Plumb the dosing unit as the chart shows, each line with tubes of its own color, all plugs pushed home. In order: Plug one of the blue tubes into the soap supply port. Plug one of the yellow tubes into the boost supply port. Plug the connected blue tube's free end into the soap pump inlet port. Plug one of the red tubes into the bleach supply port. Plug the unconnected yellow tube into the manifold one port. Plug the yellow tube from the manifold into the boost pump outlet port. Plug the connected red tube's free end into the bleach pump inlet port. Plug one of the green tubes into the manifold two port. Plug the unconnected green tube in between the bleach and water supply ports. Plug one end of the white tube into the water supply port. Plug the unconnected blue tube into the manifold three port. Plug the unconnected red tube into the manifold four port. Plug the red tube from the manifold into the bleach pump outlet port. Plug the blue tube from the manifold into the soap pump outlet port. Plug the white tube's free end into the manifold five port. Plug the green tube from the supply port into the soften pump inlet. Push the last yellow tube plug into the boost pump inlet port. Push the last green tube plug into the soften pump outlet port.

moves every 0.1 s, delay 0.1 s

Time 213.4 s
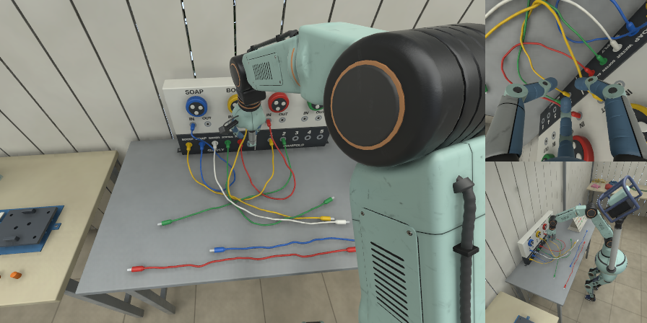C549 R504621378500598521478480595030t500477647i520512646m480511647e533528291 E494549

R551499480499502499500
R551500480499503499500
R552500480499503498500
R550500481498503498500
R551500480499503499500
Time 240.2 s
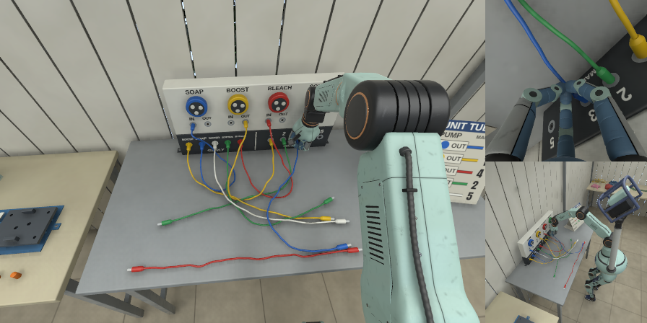C549 R553656405498598521473479594000t500494647i508501646m496502647e552552316 E494549

hold
hold
Rt500521487i475489481m525485478
Rt500508493i488496490m512493488
Rt500490499i504505499m493504497
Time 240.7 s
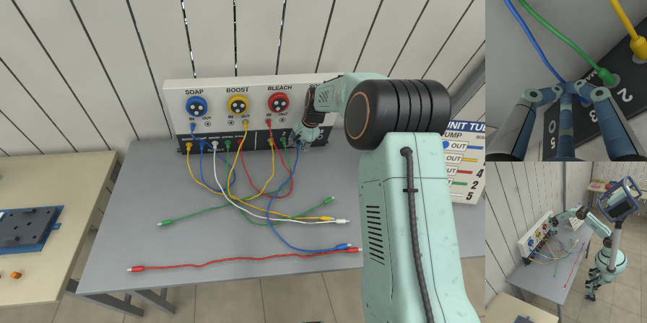C549 R553656405498598521473479594000t500494646i508502645m495503647e552551316 E494549

Rt500484500i512509501m485508499
Rt500482502i511510503m483509502
Rt500484502i510509502m489506502
Ri504503501m496503501
Rt500500501i501500500
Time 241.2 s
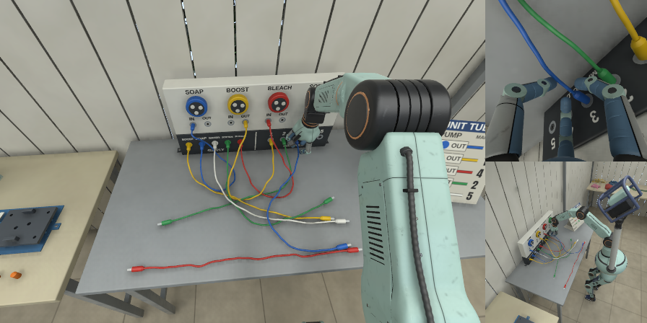C549 R553656405498598521473479594031t500476646i520512647m480511646e552551316 E494549

Rt500504500i499499500
hold
hold
hold
R501491494
R501480488500501500500
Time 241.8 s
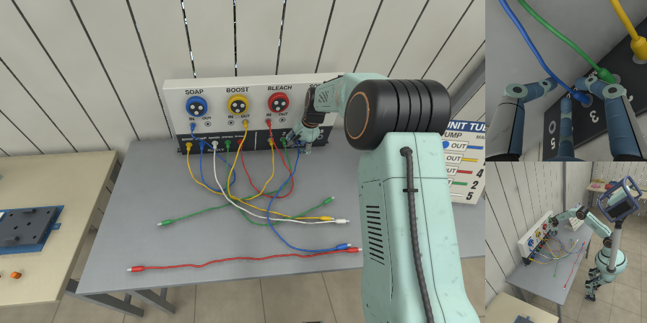C549 R553656405498598521473479594031t500477647i520512647m480512647e552551316 E494549

R502470480499504500500
R503466473498507500500
R504463468498510500500
R504464464497513500500
R504468458496515501500
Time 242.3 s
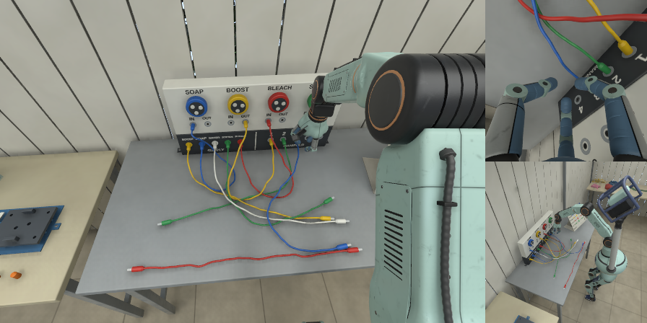C549 R555641393500598520482480596031t500477647i520512647m480512647e552537304 E494549

R505475453496516501500
R506484450496517501500
R507490448495518501500
R507495448495519501500
R506498449496519501500
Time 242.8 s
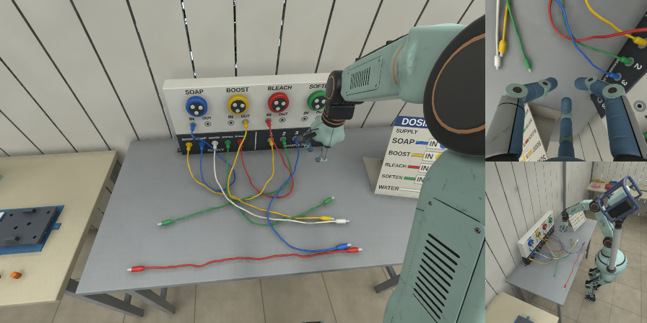C549 R558629368503599514512486598031t500477647i520512647m480512647e552521285 E494549

R506500449496519502500
R506502449496519502500
R506507449496519502500
R506511450496518502500
R506518452496517502500
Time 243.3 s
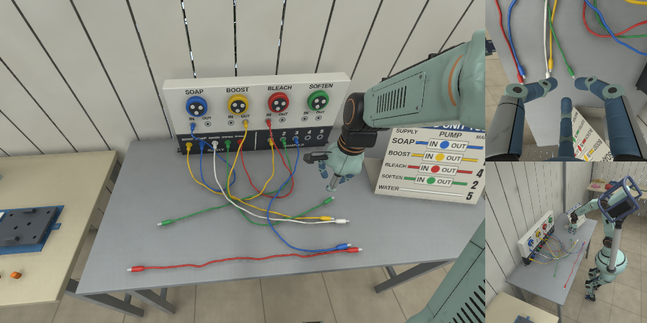C549 R561629340504600507546492588031t500477647i520512646m480512647e551514267 E494549

R506526455496516503500
R505535462497514503500
R504540467498513502500
R503539474499510501500
R502534481499506501500
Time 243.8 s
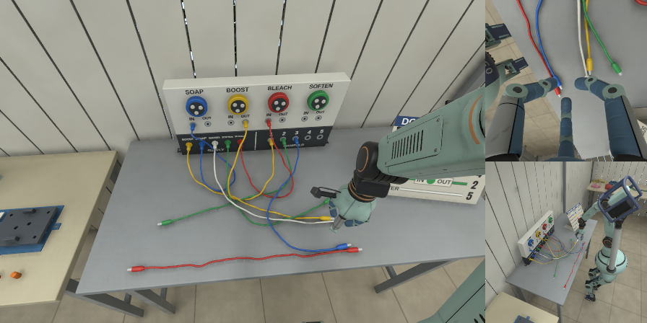C549 R564645317500600501570499572031t500477647i520512647m480512647e552513265 E494549

R502527489
R501521494500501500500
R500512497
hold
R500500500
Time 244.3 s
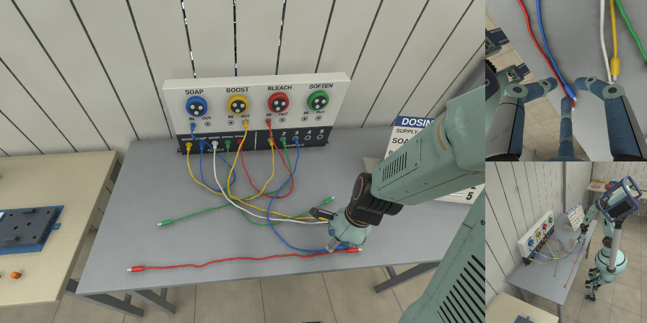C549 R565658310500600500574500567031t500477647i520512646m480512647e555517274 E494549

hold
R501501500
R503505497499501503500
R505510494499502506500
R506513494499503508500
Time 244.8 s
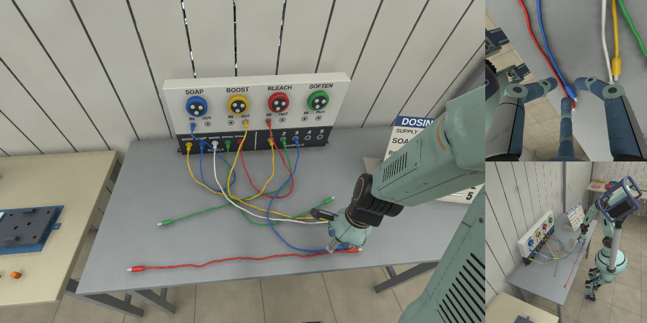C549 R566659310498600500574502567031t500477647i520512646m480512647e556517276 E494549

R505513495498503507500
R503512497499502504500
R501510499500500502500
R500506503
R499502507500500500500
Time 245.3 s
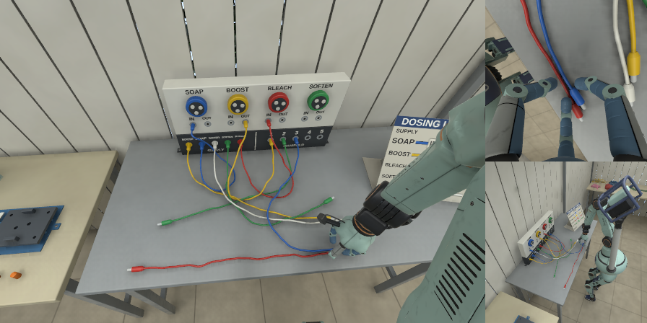C549 R567666308488599498576510564031t500477647i520512646m480512647e561521283 E494549

R498500509
R499501510m501500500
R499502511
R498503511
R498502512
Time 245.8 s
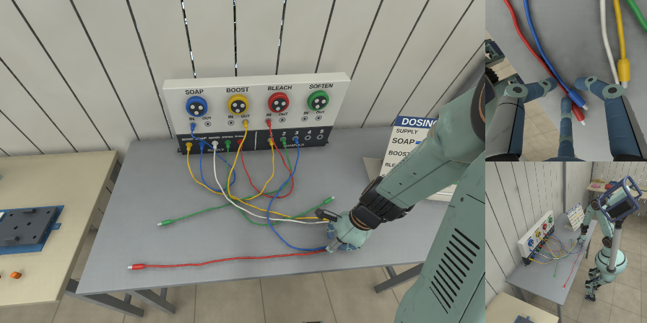C549 R567667313488599498576510564030t500477647i520512646m480512646e561523286 E494549

R499502511
R499502510m500501501
R499500507
R499495503500499499500m499503501
R498489499500497498500
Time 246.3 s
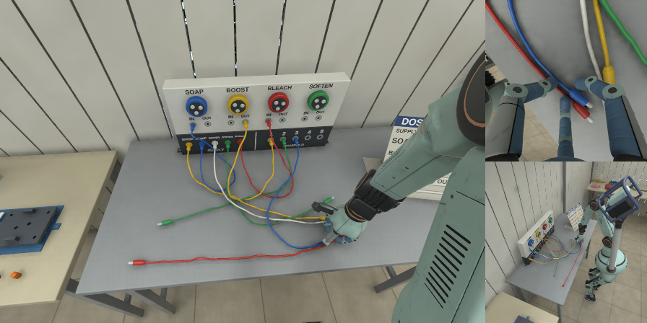C549 R566667317488599498576510564029t500477647i520512646m481509646e561524288 E494549

R498487496501493496500
R498487496502490494500
R497486496502489493500m500499500
R497487497502490494500
R498492498501494497500
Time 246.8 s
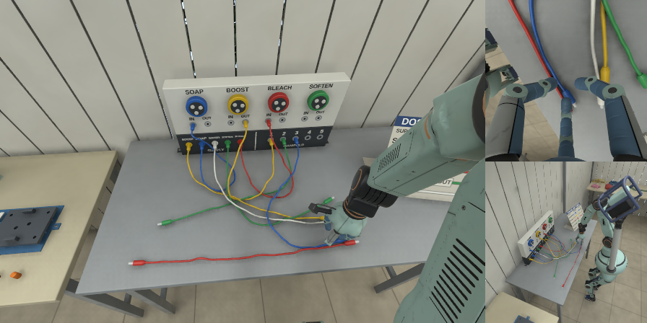C549 R565660316497600499567503574031t500477647i520512646m480512647e556519280 E494549

hold
hold
hold
R508501498500505500500
R517501496500510500500
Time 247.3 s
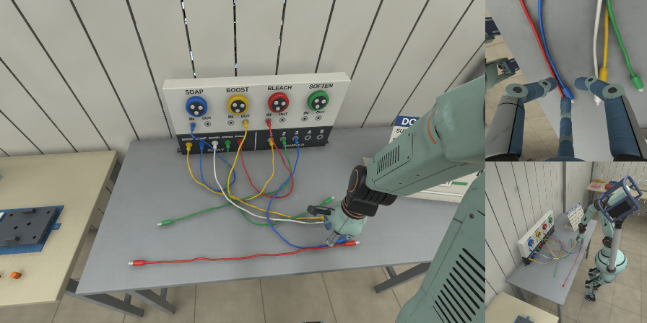C549 R565658316500600500563500578030t500477647i520512646m480511647e555518277 E494549

R520501496500514500500
R519501496500515500500
R519501496500516499500
R519500496500516499500
R519500496500513500500
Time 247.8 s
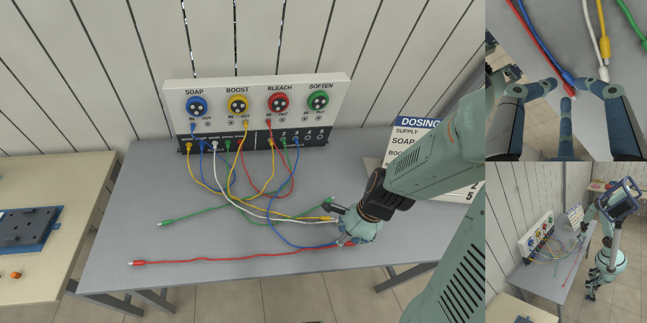C549 R574659314500600500580500559030t500477647i520512646m480511647e559518278 E494549

R517501496499510500500
R510501498
hold
hold
hold
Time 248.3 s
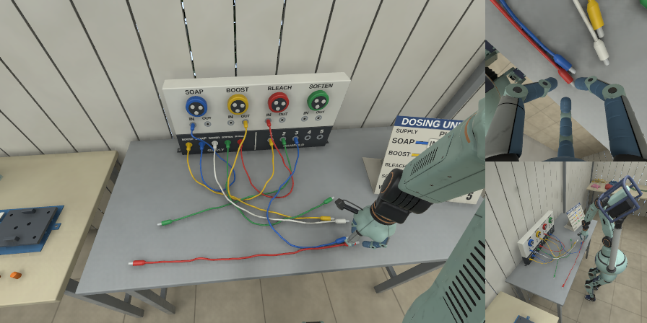C549 R581659312500600499589501546030t500477647i520512646m480511647e562519278 E494549

R503507499501496500500
R505514499501492500500
R504516500500492500500
R503515500500492499500
R502512500501495499500
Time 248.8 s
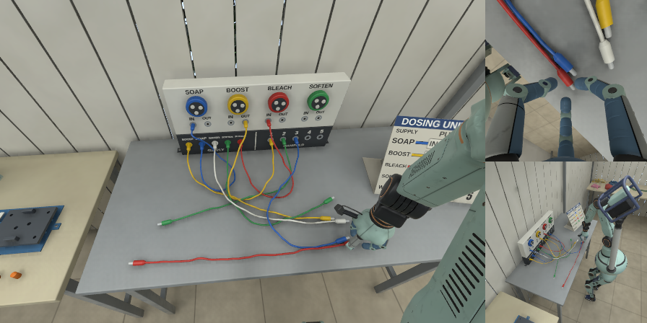C549 R582663312500600500585500553030t500477647i520512646m480511647e564521282 E494549

R500509500501498500500
R500505499
hold
hold
hold
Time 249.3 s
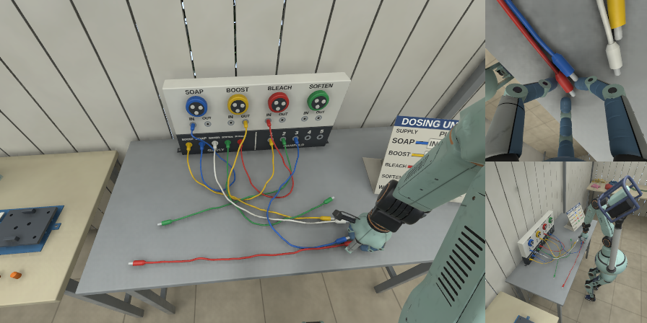C549 R583668312500600501581499558030t500477647i520512646m480511647e566524286 E494549

R500501501t500505500i496497500m505498500
R500502502
R499502502t500505500i496497500m505498500
Rt500505500i495497500m505498500
R501503501t500502500i500500499m504497500
Rt500499500i501500500m504497500
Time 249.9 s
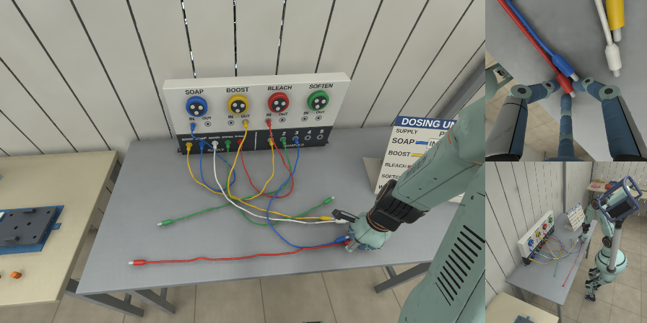C549 R583668313500600500581500558020t500482647i516510647m485509647e566524286 E494549

R502503496m504497500
R503503491500498500500m504498500
R504502486500494500500m504498500
R504502483500492500500m504498500
R504502484500493499500m504498500
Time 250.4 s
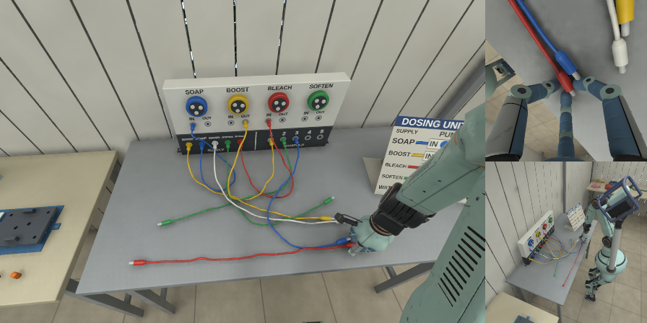C549 R584668310500600501579500561016t500482646i518510647m491505646e567523285 E494549

R503502487t500501500i498500499m501500500
R501502492499499500500t500504499i493497497m504498497
Rt500507497i489494495m508496494
Rt500507496i487493494m510495493
Rt500505498
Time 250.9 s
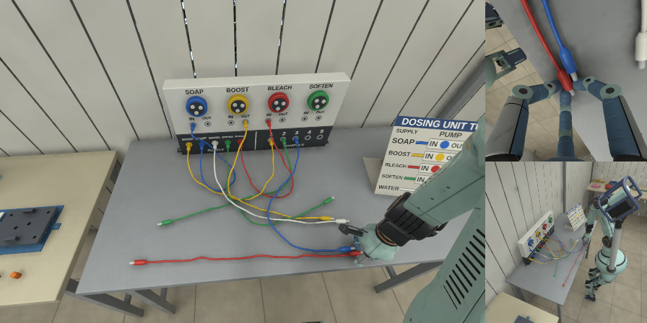C549 R585668304500600501575499566012t500484646i518509646m494502646e568522283 E494549

Rt500503499i490495496m508498496
R500500500t500501500i496498499m503499499
R501498500t500499500i501500500m499501500
R501497500t500497500i503502500m498502500
R500497500t500495500i504502500m496503500
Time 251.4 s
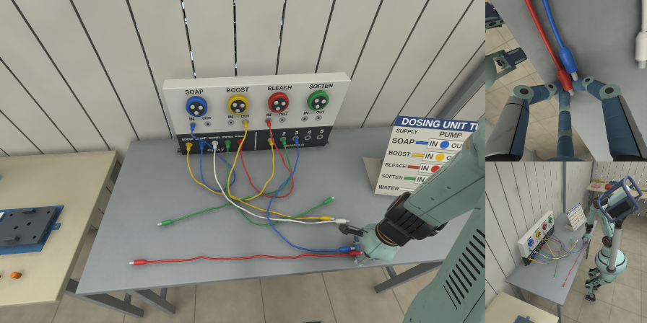C549 R585668304500600501575499566011t500486645i518509647m494501645e568522283 E494549

Rt500492501i505504500m487509501
Rt500495501i502503500m488509501
Rt500497501i498500500m491507501
Rt500498501i497499500m496504501
Ri498499500
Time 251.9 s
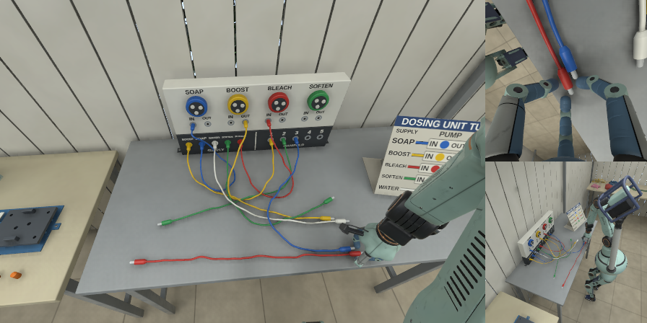C549 R585667304500600501575499566028t500479645i522512646m483509645e567522282 E494549

Rm499501501
R500499500
R498492501
R494484502500499500500
R483482508500497500500
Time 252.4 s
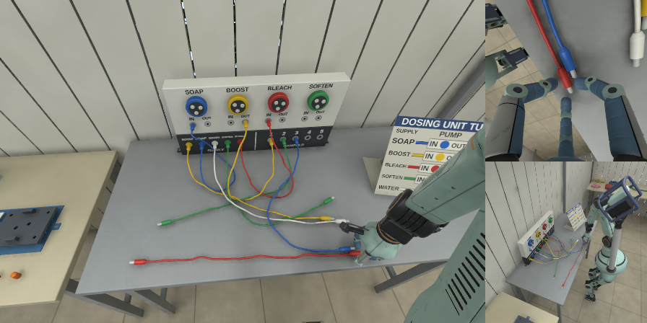C549 R585666304500600501575500566030t500477646i520511646m480512647e566521281 E494549

R471484514500495500500
R466489518500495500500
R467494517500495500500
R472498514500496501500
R479499510500497501500
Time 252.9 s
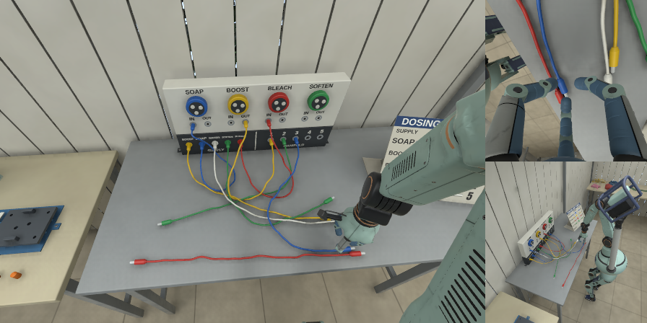C549 R570659312501600501569499572030t500477646i520511646m480512647e557517276 E494549

R488500506
hold
hold
hold
hold
